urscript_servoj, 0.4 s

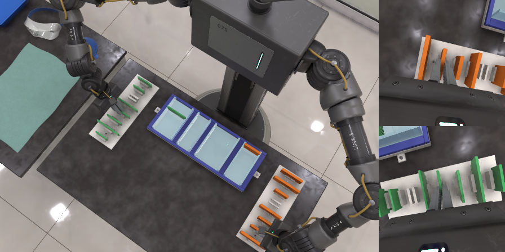R joints 77 61 -118 104 -36 5 -142, 411 -335 36, 0 44 -90, 100 0 0, 5. L joints 80 54 -120 82 -38 22 -149, 494 391 34, 0 -43 -90, -100 0 0, 9. Torso joints 871. Base. Camera 712 204 1454, -27 -18 -95, -57 82 1
servoj([1.3400, 1.0623, -2.0619, 1.8154, -0.6289, 0.0878, -2.4802]) # right
rq_move(243) # right
servoj([1.3915, 0.9464, -2.0974, 1.4225, -0.6640, 0.3788, -2.5942]) # left
rq_move(235) # left
set_torso([0.871])
set_base([0.000, 0.000, 0.0000])

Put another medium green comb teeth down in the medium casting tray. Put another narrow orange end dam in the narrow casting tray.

servoj([1.3766, 1.0848, -2.0515, 1.8586, -0.6660, 0.0851, -2.4586]) # right
rq_move(255) # right
servoj([1.4324, 0.9713, -2.0934, 1.4674, -0.6981, 0.3715, -2.5840]) # left
rq_move(255) # left
set_base([0.000, 0.000, -0.0002])
